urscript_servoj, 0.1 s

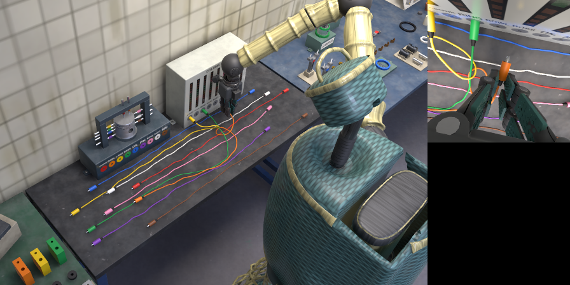R joints 129 41 33 117 -73 -54 63, 651 -247 910, -2 0 -100, -13 -99 1, 12. Torso joints 642. Base. Camera -266 881 2312, 44 -51 -74, -70 -71 7
servoj([2.2431, 0.7237, 0.5815, 2.0376, -1.2754, -0.9511, 1.0987])
rq_move(227)
set_torso([0.642])
set_base([0.000, 0.000, 0.0000])

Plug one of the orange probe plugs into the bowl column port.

servoj([2.2007, 0.6916, 0.5985, 2.0160, -1.2907, -0.9235, 1.0219])
rq_move(254)
set_base([0.000, 0.000, 0.0001])
